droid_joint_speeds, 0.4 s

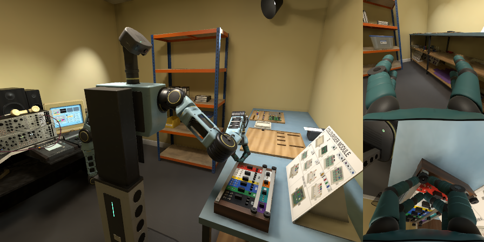R joints -30 49 32 118 50 -115 63, 258 -490 930, -23 -12 -96, 47 -88 0, 14, tips 18 -15 131, 19 15 131, -19 7 127, -19 -6 128. L joints -9 34 -80 38 48 96 88, 205 260 733, 83 -54 10, -55 -84 4, 112, tips 19 66 131, 19 -66 131, -19 -66 131, -19 66 131. Torso joints 766. Base. Camera -649 -614 1401, 85 43 -28, 45 -89 -2

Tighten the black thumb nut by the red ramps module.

[-0.04, 0.02, 0.00, 0.00, 0.02, 0.04, 0.01, 0.87, -0.002, -0.022, 0.006, 0.000, 0.030, 0.009, 0.000, 0.008, 0.001, 0.000, -0.008, 0.004, 0.00, -0.02, 0.00, -0.03, 0.00, 0.01, 0.01, 0.00, 0.000, 0.000, 0.000, 0.000, 0.000, 0.000, 0.000, 0.000, 0.000, 0.000, 0.000, 0.000, 0.002, 0.000, 0.000, 0.000]
